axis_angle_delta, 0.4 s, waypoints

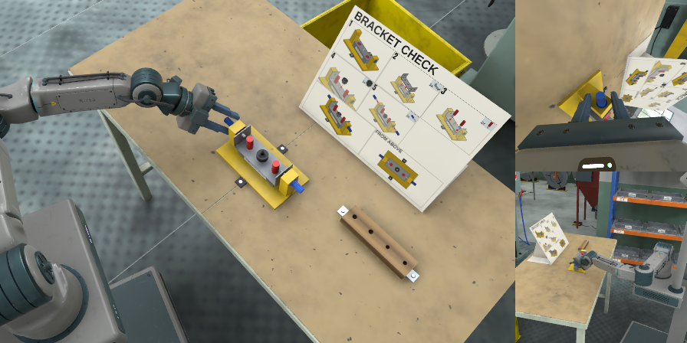R 584 228 64, 71 -39 -58, 68 18 71, 36. Base. Camera 342 -366 1013, 23 41 -88, 89 -45 2

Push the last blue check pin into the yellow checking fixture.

position: -3.7 2.0 6.5
base: 0.0 0.0 0.0
